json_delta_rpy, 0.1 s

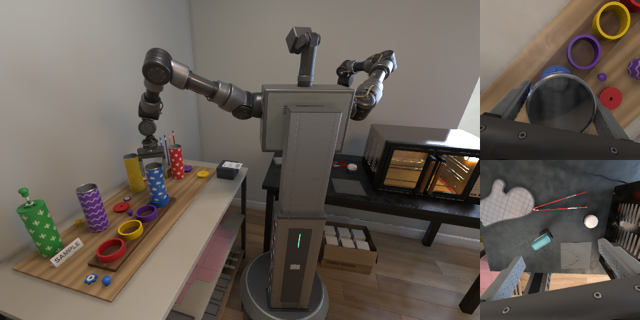R 564 -386 1185, 0 0 -100, 0 -100 0, 110. L -37 674 1038, -23 -7 -97, -31 95 0, 85. Base. Camera -940 254 1532, 90 2 -43, 2 -100 0

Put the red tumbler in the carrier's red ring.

{"left": {"position": {"x": 0.0, "y": 0.2, "z": 10.8}}}
